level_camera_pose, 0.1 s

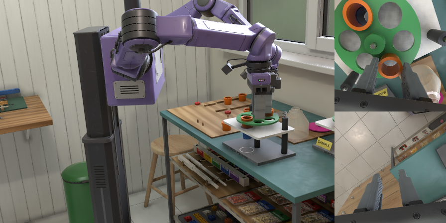R 239 368 1113, 0 100 0, 3 0 100, 32. L 353 470 1474, 0 100 0, 27 0 96, 42. Base. Camera 634, -2 30 95, 100 7 0
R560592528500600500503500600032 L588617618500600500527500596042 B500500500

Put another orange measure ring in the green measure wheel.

L588619618500600500527500596032
